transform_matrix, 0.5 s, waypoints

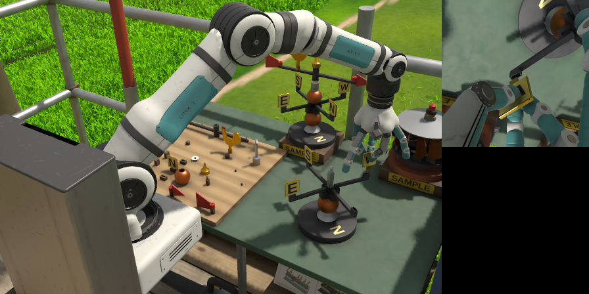R 627 -311 195, -3 2 -100, 60 80 0, 2, tips 0 -7 146, 89 -29 145, 6 8 146, -6 8 148, -89 -29 145. Base. Camera -421 -590 901, 68 49 -54, 56 -83 -5
matrix: -0.802 0.596 -0.033 0.627 0.596 0.803 0.021 -0.311 0.039 -0.003 -0.999 0.195; gripper: 0.002; thumb: 0.000 -0.007 0.146; index: 0.089 -0.029 0.145; middle: 0.006 0.008 0.146; ring: -0.006 0.008 0.148; little: -0.089 -0.029 0.145
base: 0.000 0.000 0.000

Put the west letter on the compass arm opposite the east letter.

matrix: -0.803 0.596 -0.027 0.627 0.595 0.803 0.038 -0.309 0.045 0.015 -0.999 0.193; gripper: 0.000; thumb: 0.000 0.004 0.139; index: 0.090 -0.030 0.145; middle: -0.001 -0.003 0.138; ring: -0.002 0.002 0.144
